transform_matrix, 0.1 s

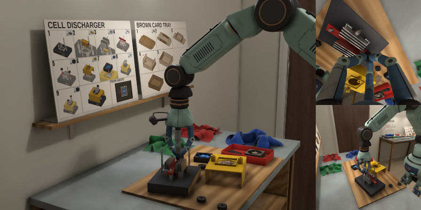R 552 -9 99, 0 0 -100, 39 -92 0, 8, tips 0 -13 147, 10 5 146, -8 9 146. Base. Camera -24 1043 495, 52 -83 -20, -85 -53 -1
matrix: 0.920 0.391 0.002 0.552 0.391 -0.920 0.002 -0.009 0.003 -0.001 -1.000 0.099; gripper: 0.008; thumb: 0.000 -0.013 0.147; index: 0.010 0.005 0.146; middle: -0.008 0.009 0.146
base: 0.000 0.000 0.000

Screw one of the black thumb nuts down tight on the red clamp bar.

matrix: 0.990 -0.138 -0.007 0.550 -0.138 -0.990 0.007 -0.010 -0.008 -0.005 -1.000 0.090; gripper: 0.015; thumb: 0.000 -0.012 0.147; index: 0.011 0.014 0.149; middle: -0.015 0.007 0.149
